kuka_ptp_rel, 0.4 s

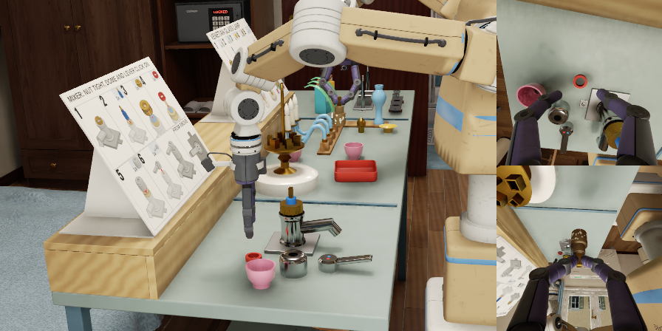R joints 128 52 -118 123 -43 29 -7, 339 -164 242, 0 58 -82, -100 1 0, 1, tips 0 -9 145, 0 9 146. L joints 106 16 -127 76 -61 21 -108, 470 228 79, 0 0 -100, 19 -98 0, 54, tips 0 36 145, 0 -35 146. Torso joints 539. Base. Camera 150 1428 589, 24 -92 -30, -97 -24 -5

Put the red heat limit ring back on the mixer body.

R: GRIP(0.0)
L: PTP_REL {A1 -2.38, A2 -0.58, A3 -0.56, A4 -1.64, A5 1.30, A6 -0.79, A7 -0.11}
L: GRIP(54.0)
